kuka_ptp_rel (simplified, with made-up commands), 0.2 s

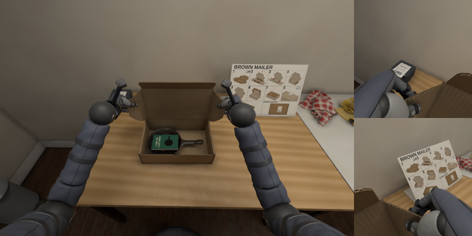R joints 21 13 -17 114 -7 -81 86, 613 -183 1016, 56 42 -71, 61 -80 1, 0, tips 16 40 123, 22 52 125, 5 52 124, -12 52 122, -28 49 109. L joints 22 21 -17 113 6 -75 83, 619 193 1017, 50 -49 -71, -71 -70 -2, 0, tips 15 -38 124, 21 -50 125, 5 -50 124, -13 -49 122, -28 -49 109. Torso joints 759. Base. Head 0 48. Camera 129 1 1468, 67 0 -74, 0 -100 0

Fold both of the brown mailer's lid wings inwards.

R: PTP_REL {A1 3.60, A2 -1.44, A3 -9.32, A4 -2.13, A5 -12.39, A6 -10.32, A7 15.16}
R: SET_little({little_x 1.4, little_y 0.5, little_z -0.3})
L: PTP_REL {A1 0.30, A2 -5.88, A3 -3.58, A4 0.63, A5 -14.84, A6 -8.10, A7 9.12}
